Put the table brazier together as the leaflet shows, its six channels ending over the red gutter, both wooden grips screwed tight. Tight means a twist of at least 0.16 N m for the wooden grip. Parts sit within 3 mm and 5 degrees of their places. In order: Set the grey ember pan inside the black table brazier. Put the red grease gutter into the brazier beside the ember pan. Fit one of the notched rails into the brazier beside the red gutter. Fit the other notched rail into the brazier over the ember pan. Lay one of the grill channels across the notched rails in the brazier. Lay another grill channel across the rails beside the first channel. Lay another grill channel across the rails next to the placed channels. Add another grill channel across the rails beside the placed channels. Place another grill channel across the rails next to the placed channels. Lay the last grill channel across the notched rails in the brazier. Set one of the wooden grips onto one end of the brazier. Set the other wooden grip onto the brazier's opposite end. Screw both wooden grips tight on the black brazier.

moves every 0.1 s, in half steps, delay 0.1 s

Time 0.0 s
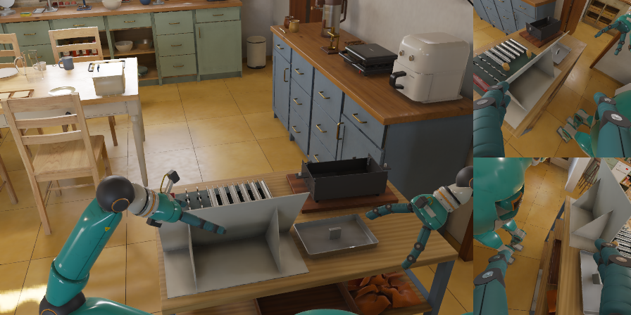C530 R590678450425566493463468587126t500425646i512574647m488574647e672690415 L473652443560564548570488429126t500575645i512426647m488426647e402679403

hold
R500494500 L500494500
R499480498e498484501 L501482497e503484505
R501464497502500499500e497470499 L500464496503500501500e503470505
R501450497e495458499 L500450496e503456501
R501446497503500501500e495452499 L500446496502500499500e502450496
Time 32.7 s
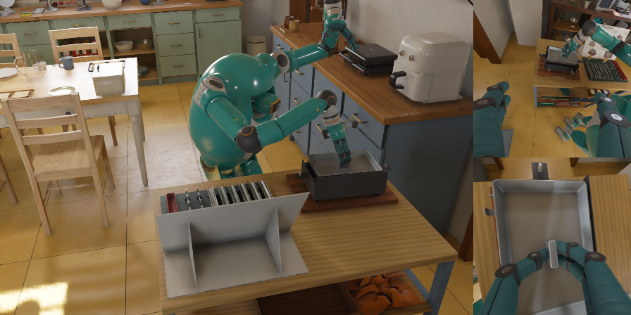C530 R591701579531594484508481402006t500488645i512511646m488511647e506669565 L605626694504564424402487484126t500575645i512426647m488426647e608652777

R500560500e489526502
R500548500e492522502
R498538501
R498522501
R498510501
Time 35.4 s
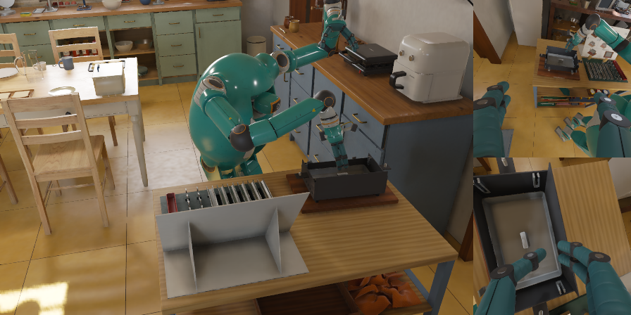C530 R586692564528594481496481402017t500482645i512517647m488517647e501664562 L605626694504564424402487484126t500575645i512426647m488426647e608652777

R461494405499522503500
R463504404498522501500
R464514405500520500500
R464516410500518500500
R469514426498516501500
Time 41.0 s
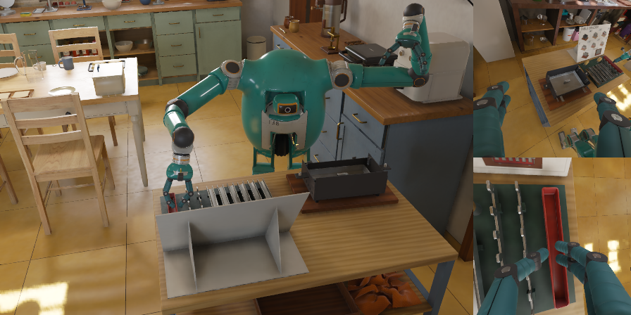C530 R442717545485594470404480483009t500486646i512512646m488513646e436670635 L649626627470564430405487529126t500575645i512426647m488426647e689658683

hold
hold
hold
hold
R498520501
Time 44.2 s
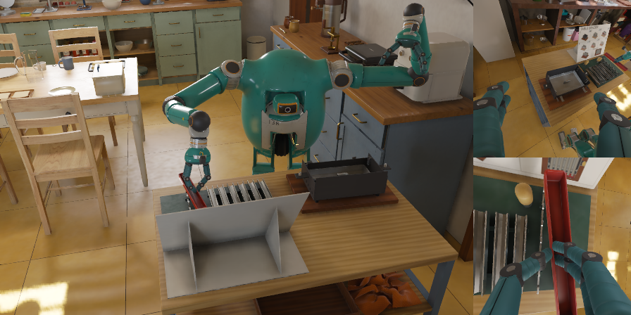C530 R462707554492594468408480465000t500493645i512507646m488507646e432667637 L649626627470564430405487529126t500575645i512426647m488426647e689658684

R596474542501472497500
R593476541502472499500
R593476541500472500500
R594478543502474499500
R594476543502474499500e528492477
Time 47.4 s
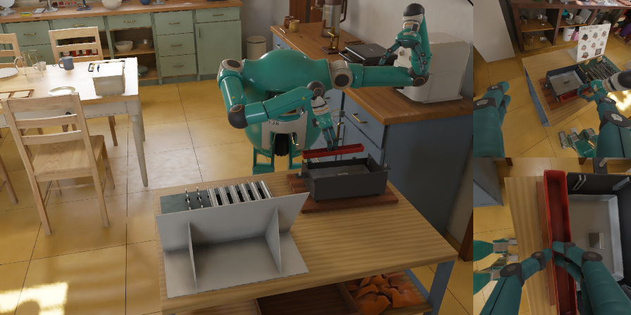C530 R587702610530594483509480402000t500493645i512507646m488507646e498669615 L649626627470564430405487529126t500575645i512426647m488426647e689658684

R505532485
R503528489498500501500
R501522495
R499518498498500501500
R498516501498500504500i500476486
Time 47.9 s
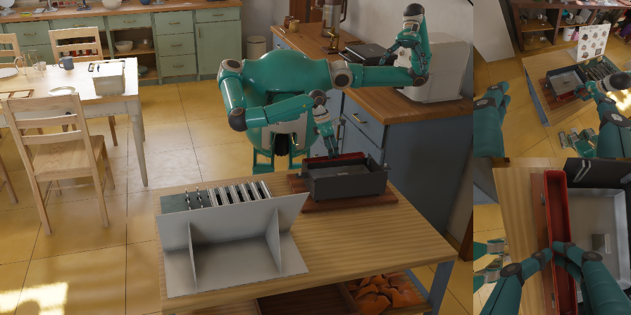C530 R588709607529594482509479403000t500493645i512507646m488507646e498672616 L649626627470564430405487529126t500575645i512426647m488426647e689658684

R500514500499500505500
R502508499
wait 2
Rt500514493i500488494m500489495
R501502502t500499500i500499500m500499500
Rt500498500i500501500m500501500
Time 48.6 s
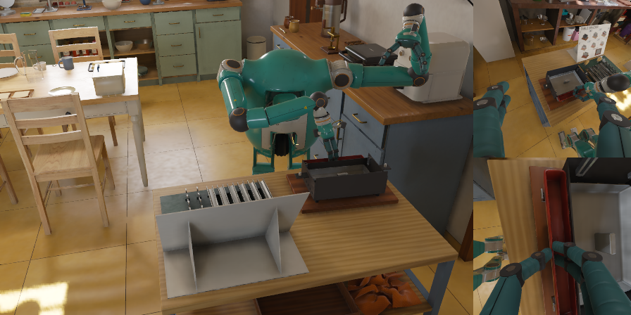C530 R588711607527595481509478403000t500492645i512508646m488508646e499673616 L649626627470564430405487529126t500575645i512426647m488426647e689658684

Rt500497500i500502500m500503500
Rt500497500i500503500m500504500
Rm500503500
Rm500503500
hold
hold
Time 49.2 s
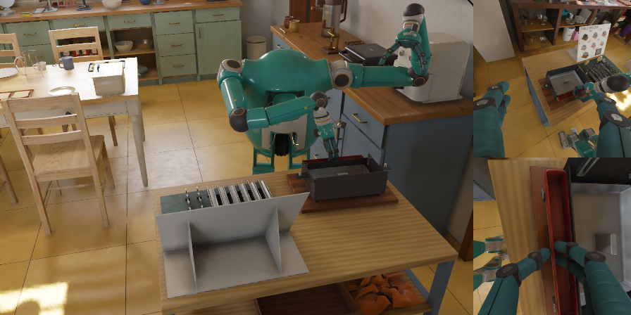C530 R588712608527595482510478403006t500488645i512511647m488512646e499673616 L649626627470564430405487529126t500575645i512426647m488426647e689658684

hold
R499474498
R493448495501502502500
R466442485503512501500t500499500i500501500
R435452471505522501500t500498500m500500501e453472490
R415462461506528503500i500501500
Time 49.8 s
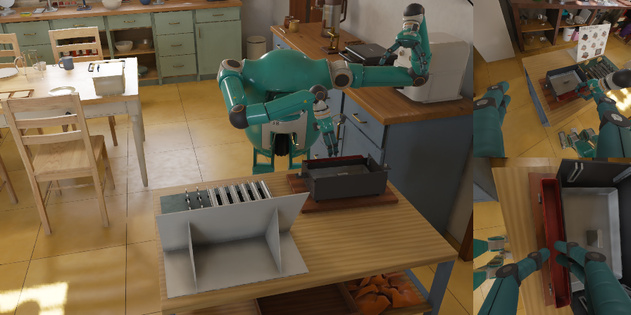C530 R585703606526595481506479402007t500488645i512511647m488512646e498669615 L650626627470564430405487529126t500575645i512426647m488426647e689658684

R409468458506530503500i500501500
R409474458508532502500
R411474457506532503500e431472500
R409478458506530503500e426460503
R409482458506530503500m500501500e431472508
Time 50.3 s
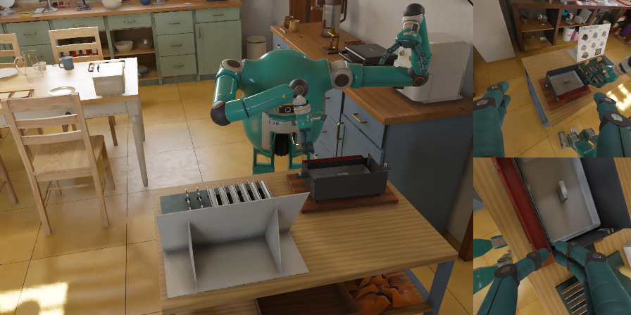C530 R558694594517597481476485404009t500486645i512513647m488512647e476661614 L650626627470564430405487529126t500575645i512426647m488426647e689658684

R408492456508532502500e436490514 L500500500
R408504456508532502500
R405512455506532503500
R408522456506530503500
R409526458506530503500
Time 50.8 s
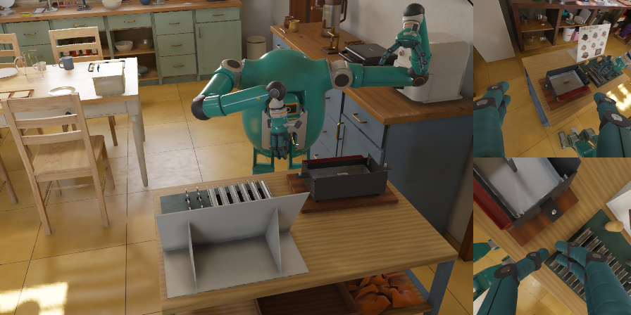C530 R535694583511598483451491413010t500486645i512513647m488513647e462660618 L650626627470564430405487529126t500575645i512426647m488426647e689658684

R409530458506532503500
R411532457506532503500
R411532457506530503500
R409530458506530503500
R411530457505530501500
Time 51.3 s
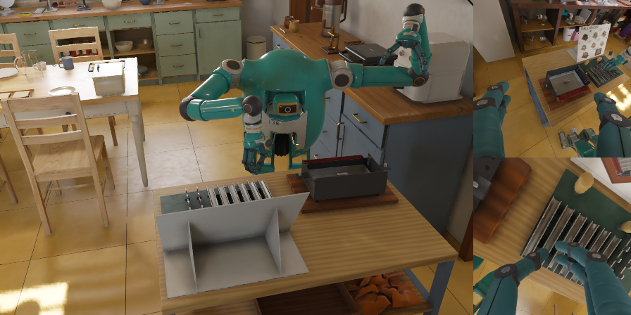C530 R510702571504599488428495431010t500486645i512513647m488513647e451663623 L650626627470564430405487529126t500575645i512426647m488426647e689658684

R411530457505530501500
R412532458506530503500
R412532458506532503500e491496505
R411530457506532503500
R411528457505530504500
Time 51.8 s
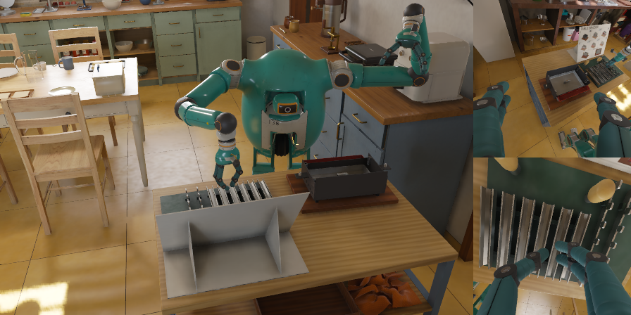C530 R482711559499600495410497457010t500486645i512513647m488513647e446664626 L650626627470564430405487529126t500575645i512426647m488426647e689658684

R414530459505528504500
R431526468504524502500
R449518476503518501500
R474508487501508502500
hold
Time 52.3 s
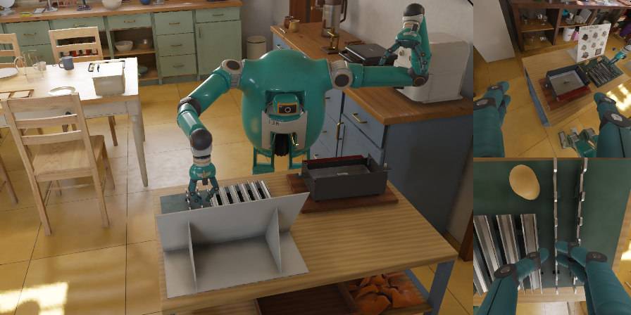C530 R464717550497600500403497477010t500486645i512513647m488513647e450664623 L650626627470564430405487529126t500575645i512426647m488426647e689658684

R500500500
hold
hold
hold
hold
R499512498
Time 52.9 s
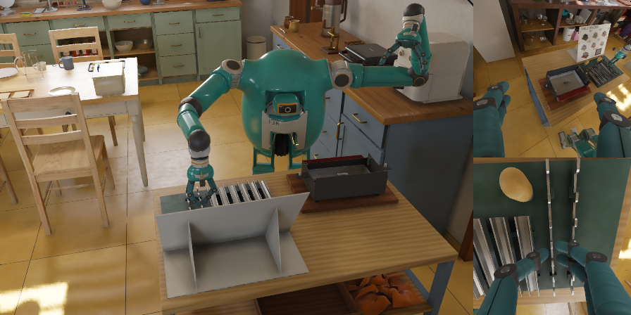C530 R463718550496600500403496477010t500486645i512513647m488513647e451664623 L650626627470564430405487529126t500575645i512426647m488426647e689658684

R499526498
R500530500
R500526500
R500524500
R500522500t500503500i500496500m500495500
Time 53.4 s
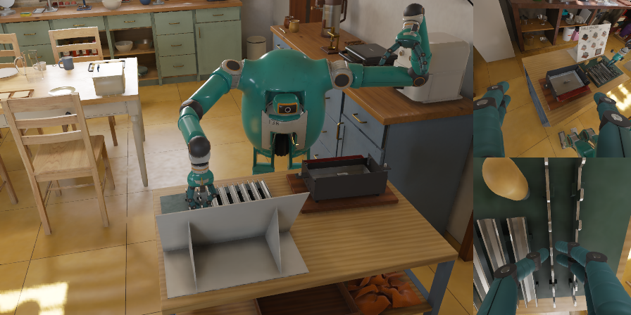C530 R463725550496600500403496477010t500486645i512513647m488513647e451667623 L650626627470564430405487529126t500575645i512426647m488426647e689658684

R500514500t500504500i500495500
R500506500t500504500i500495500m500494500
Rt500504501i500495500m500494500
Rt500501500i500499500m500499500
Rt500509495i500492496m500493496
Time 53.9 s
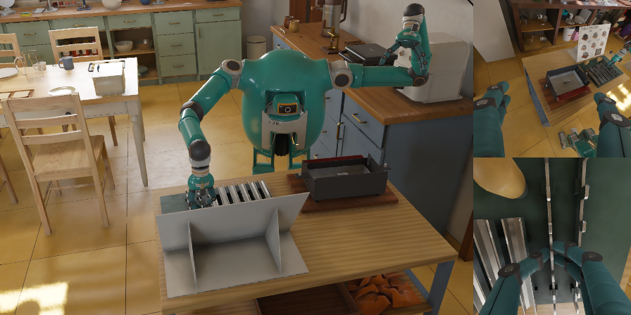C530 R463726550496600500403496477001t500490646i512508647m488508648e452668623 L650626627470564430405487529126t500575645i512426647m488426647e689658684

Rt500519489i500485492m500486492
Rt500524485i500481489m500481489
R500492500i500482490m500482490
R500482500i500481491m500482491
R502460499t500523487
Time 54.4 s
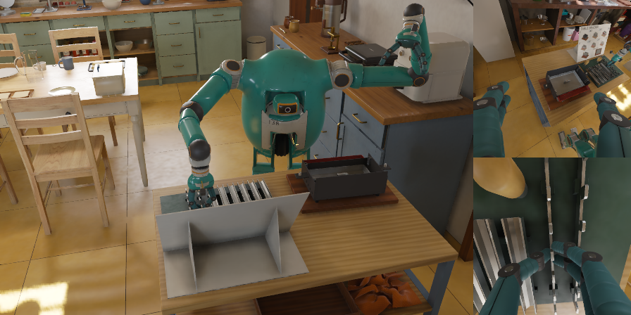C530 R463726550496600500403496477000t500492644i512507646m488507646e452668623 L650626627470564430405487529126t500575645i512426647m488426647e689658684

R502442499
R500436500
R501446502
R500468500500502500500
hold
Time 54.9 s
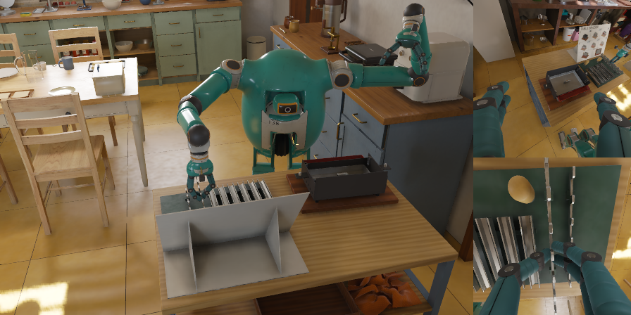C530 R463712550496600499403496477000t500492644i512507646m488507646e451662623 L650626627470564430405487529126t500575645i512426647m488426647e689658684

R498500501500500500500
R500500500
R500494500500498500500
R505472501500490500500
R515450505500482500500e494472501
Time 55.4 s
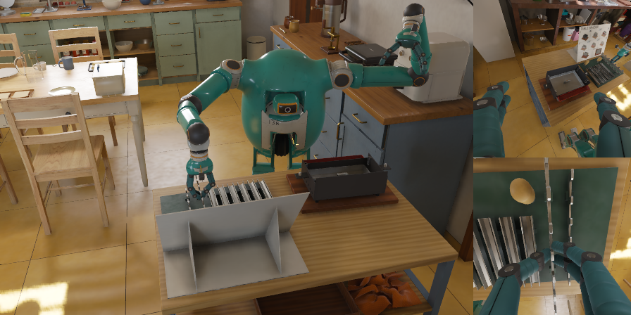C530 R463711550497600499403496476000t500492644i512507646m488507646e451661623 L650626627470564430405487529126t500575645i512426647m488426647e689658684

R540440514498474501500e494470501
R566444522500466500500e498478501
R586456529500464500500
R595476533500466500500
R602484534499468498500
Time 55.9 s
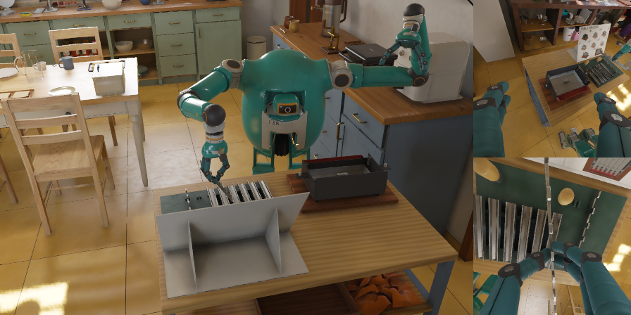C530 R482697556497600497415495448000t500492644i512507646m488507646e451656622 L650626627470564430405487529126t500575645i512426647m488426647e689658684

R602486534500468500500e522484490
R601486535500470500500e527478487
R601486535500470500500e533484486
R602488534500468500500e538478485
R602488534500468500500e544478484
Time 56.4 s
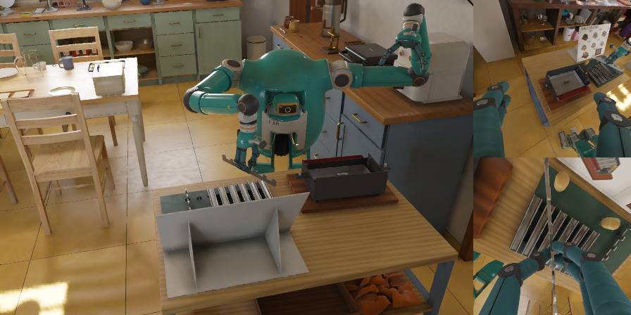C530 R507694564497600496432495427000t500492644i512507646m488507646e457653620 L650626627470564430405487529126t500575645i512426647m488426647e689658684

R601490535499468498500e550488483
R602496536500468500500e556498484
R603498535500470500500i500481489e562498483
R603502535500470500500e565500485
R600506533499468498500e567502489
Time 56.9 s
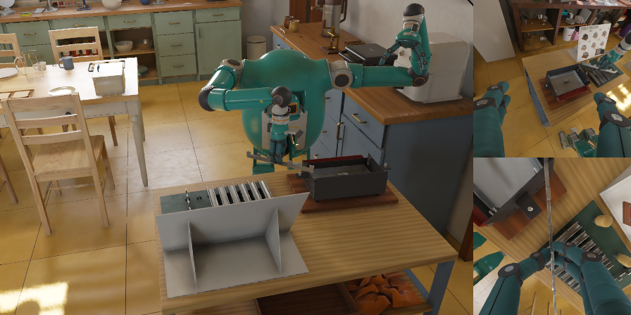C530 R535693574498600495457494410000t500492644i512507646m488507646e471649615 L650626627470564430405487529126t500575645i512426647m488426647e689658684

R601504535499468498500e572500493
R602510536500468500500e578500495
R602510534498470501500
R602510534497470499500
R601508535499468498500
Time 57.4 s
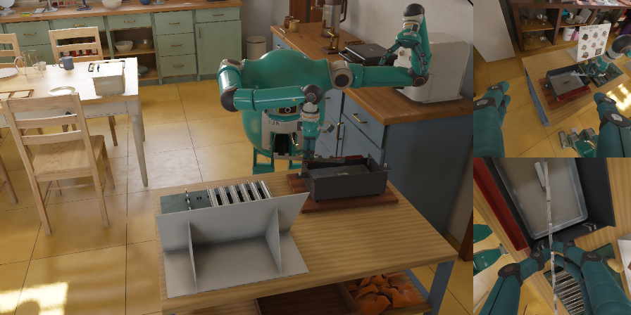C530 R563695583500600493485493401000t500492644i512507646m488507646e492650613 L650626627470564430405487529126t500575645i512426647m488426647e689658684

R601508535500468500500
R597508532500470500500
R580508528499476498500
R556504521497482499500
R529500511
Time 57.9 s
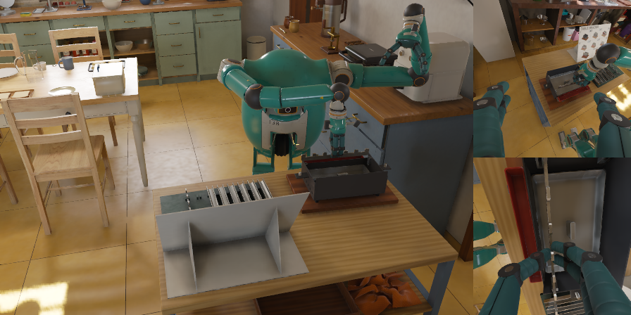C530 R588698592502600493512493401000t500492644i512507646m488507646e515650617 L650626627470564430405487529126t500575645i512426647m488426647e689658684

hold
R499500498
hold
R500500500
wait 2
R501502497499500498500
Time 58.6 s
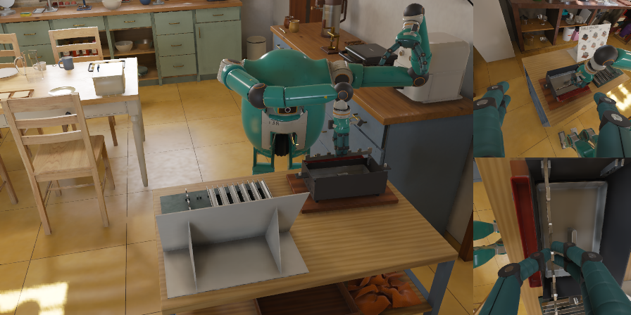C530 R590698592502600493514492401000t500492644i512506646m488507646e518650618 L650626627470564430405487529126t500575645i512426647m488426647e689658684

R502508496
R501510497
R500510500
R497506499
R496502498
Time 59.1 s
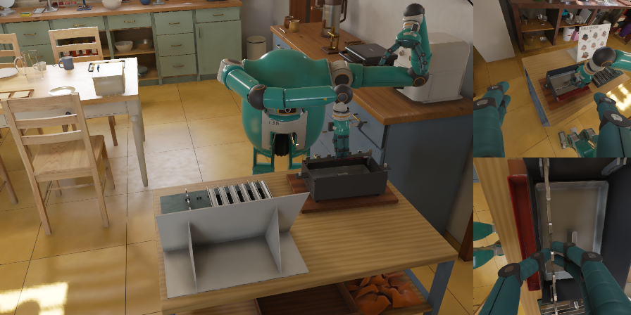C530 R590700592503600492514492401000t500492644i512506646m488507646e518651618 L650626627470564430405487529126t500575645i512426647m488426647e689658684

R497502499499500503500
R500506500
R502504503499500503500
R500502504
R500502504
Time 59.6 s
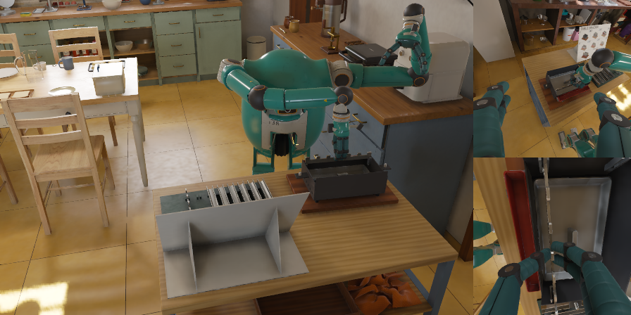C530 R590701592501600492514492401000t500492644i512506646m488507646e518651618 L650626627470564430405487529126t500575645i512426647m488426647e689658684

hold
R502502499
hold
hold
R500500500
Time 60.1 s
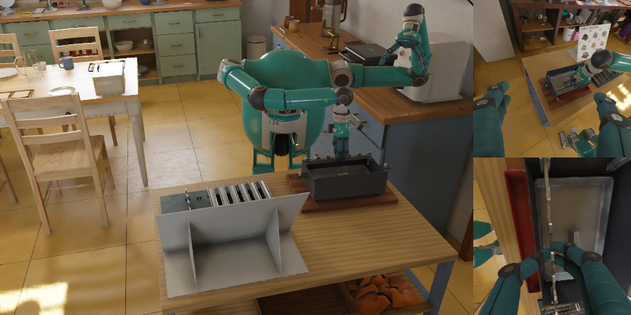C530 R590702592501600492514492401000t500492644i512507646m488507646e519652618 L650626627470564430405487529126t500575645i512426647m488426647e689658684

hold
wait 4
R500510500e497500499
R500522500e497506499
R500528500e497512499
R501524502
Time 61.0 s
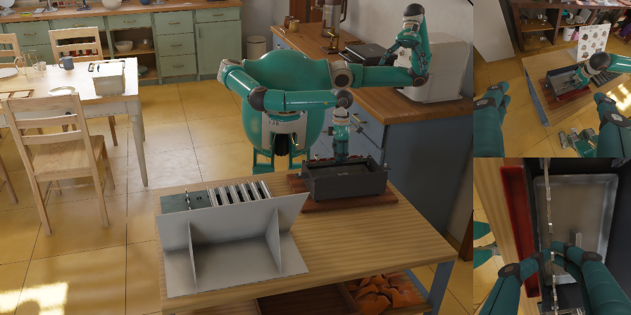C530 R590706592501600492514492401000t500492644i512507646m488507646e518653618 L650626627470564430405487529126t500575645i512426647m488426647e689658684

R500514500
hold
hold
hold
Rt500512495i500490496m500490496
Rt500499500i500499500m500499500
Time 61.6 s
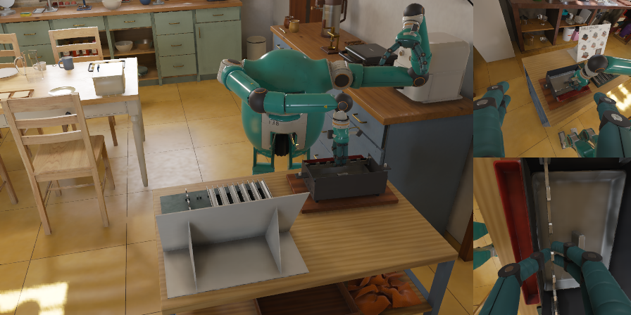C530 R590708592501600492514492401000t500492644i512507646m488507646e518654618 L650626627470564430405487529126t500575645i512426647m488426647e689658684

Rt500499500i500501500m500501500
R500502500t500498500i500503500m500503500
Rt500498499
hold
hold
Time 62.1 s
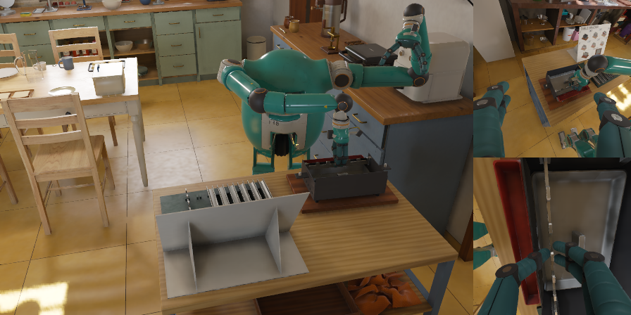C530 R590708592501600492514492401004t500488644i512510646m488510646e518654618 L650626627470564430405487529126t500575645i512426647m488426647e689658684

Rt500500501i500502500m500502500
Rt500499501i500503500m500503500
hold
hold
R500472500t500499500
R493446500500502500500
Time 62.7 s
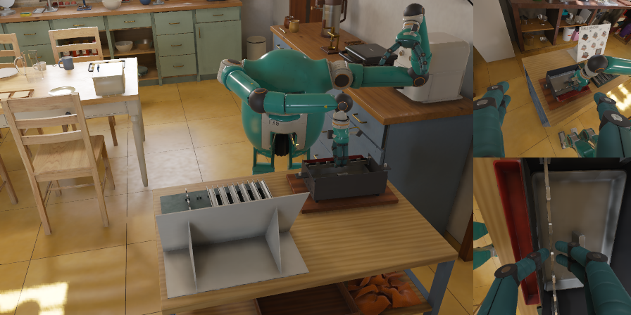C530 R590706592501600492514492401009t500487645i512513646m488513647e518653618 L650626627470564430405487529126t500575645i512426647m488426647e689658684

R463444487498512501500
R429462476498522501500
R406478469498528501500
R398492466498530501500
R398496466498532501500e414498487
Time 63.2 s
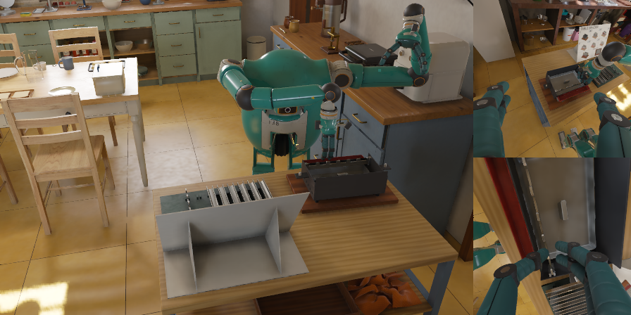C530 R574697587499599490497490401009t500486645i512513646m488513647e507650615 L649626627470564430405487529126t500575645i512426647m488426647e689658684

R399498468499532503500e418496494
R399498468498532504500e423498498
R399504465498532504500e424504500
R398506464498532501500e424506504
R398512466498532501500
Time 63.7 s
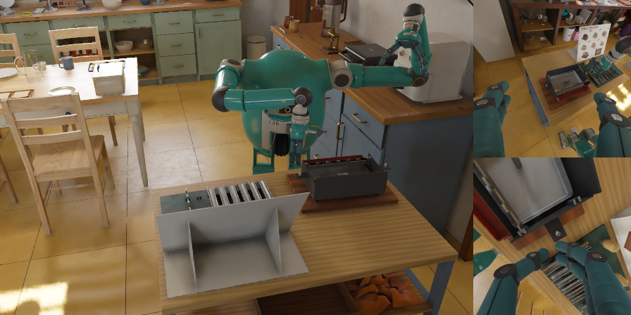C530 R543697577494599489465488407009t500486645i512513646m488513647e479651613 L650626627470564430405487529126t500575645i512426647m488426647e689658684

R400512467497530502500
R400520467498530504500
R400522467499532503500
R400524467498532501500
R399526465497532502500
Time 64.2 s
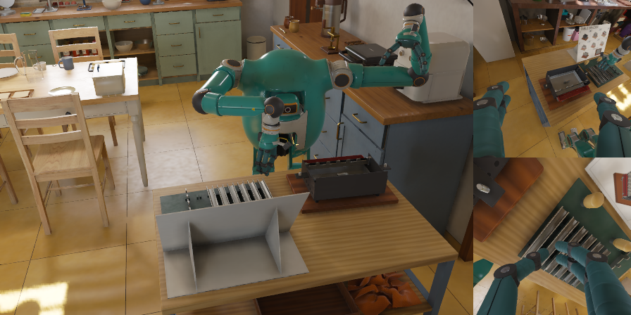C530 R518702569489599490441485420009t500486645i512513646m488513647e465653616 L650626627470564430405487529126t500575645i512426647m488426647e689658684

R400524467498530504500e453502518
R400524467498530504500e457500518
R400524467497532502500
R400524467497532502500
R402524466497530502500
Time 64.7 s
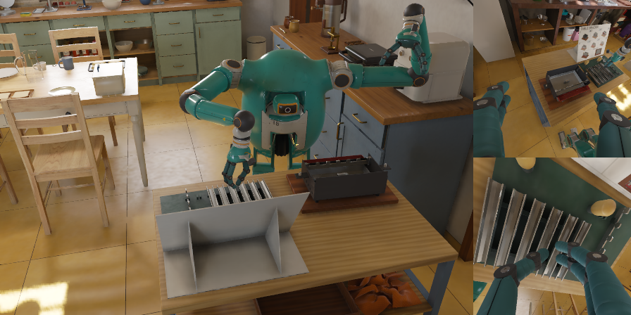C530 R490708560484598491421482441009t500486645i512513646m488513647e452655621 L650626627470564430405487529126t500575645i512426647m488426647e689658684

R402524466498530501500
R400524467497532502500
R401524469497532502500
R404522470497530502500
R423518475497524502500
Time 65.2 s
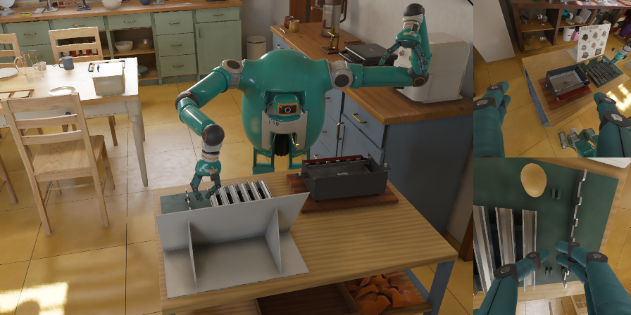C530 R463715551481598494407480468009t500486645i512513646m488513647e448658624 L650626627470564430405487529126t500575645i512426647m488426647e689658684

R445514481498516501500e511498496
R471508489498508501500
hold
hold
hold
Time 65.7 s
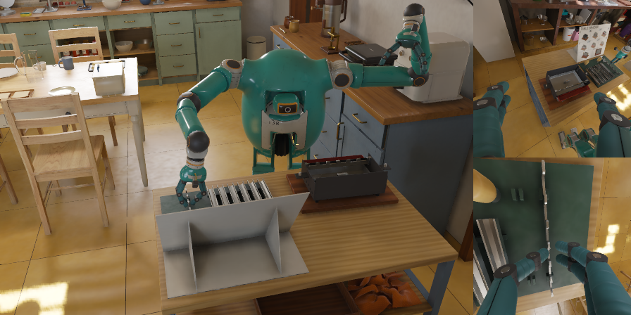C530 R453718547480598495405479478009t500486645i512513646m488513647e450659623 L650626627470564430405487529126t500575645i512426647m488426647e689658684

hold
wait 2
R500514500
R499526498501502502500
R500530500
R500526500500500500500
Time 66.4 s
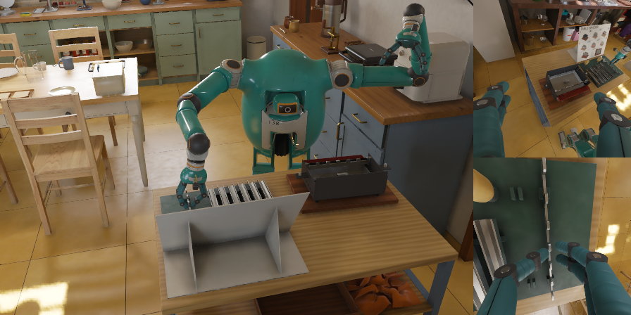C530 R453720547479598496405479478009t500486645i512513646m488513647e450660623 L650626627470564430405487529126t500575645i512426647m488426647e689658684

R500524500
R500522500t500503500i500496500m500496500
R500514500i500495500m500495500
R500508500t500504501m500495500
Rt500504501i500495500m500495500
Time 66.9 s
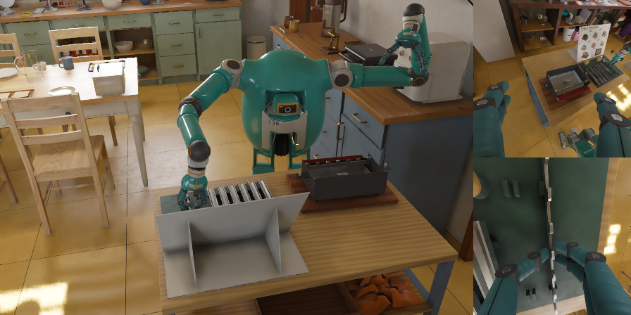C530 R453726547479598496405479478005t500488645i512510647m488510647e451663623 L650626627470564430405487529126t500575645i512426647m488426647e689658684

R500500500t500499500i500495500m500495500
Rt500508496i500493497m500493497
Rt500518490i500487493m500487493
Rt500526485i500482490m500482490
R500492500
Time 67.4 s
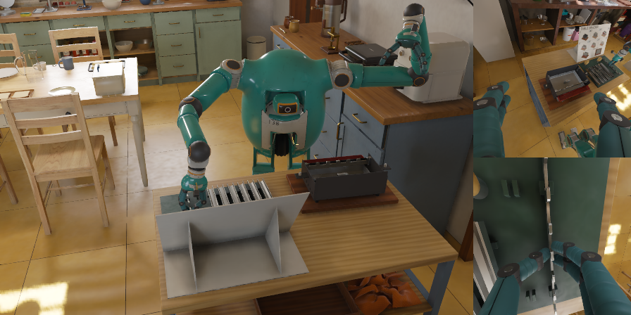C530 R453727547479598496405479478000t500490645i512506646m488506646e451663623 L650626627470564430405487529126t500575645i512426647m488426647e689658684

R500482500
R500458500m500482491
R500442500
R502436499
R500446500
